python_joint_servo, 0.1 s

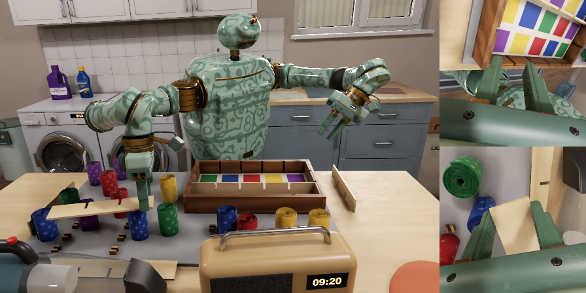R joints 94 88 -69 91 -139 124 -99, 435 -602 142, 9 -8 -99, 85 -52 12, 42. L joints 101 11 -75 63 155 -113 56, 535 -43 182, -34 -46 -82, -48 -66 57, 26. Torso joints 278. Base. Camera 1014 -837 504, -73 58 -37, 63 77 -4
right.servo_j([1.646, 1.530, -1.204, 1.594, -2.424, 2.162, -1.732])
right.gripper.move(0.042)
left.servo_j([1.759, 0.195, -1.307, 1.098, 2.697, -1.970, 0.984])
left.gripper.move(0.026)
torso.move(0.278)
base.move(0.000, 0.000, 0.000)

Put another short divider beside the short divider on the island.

right.servo_j([1.616, 1.573, -1.193, 1.820, -2.334, 2.019, -1.600])
right.gripper.move(0.034)
left.servo_j([1.744, 0.188, -1.276, 1.086, 2.695, -1.984, 0.997])
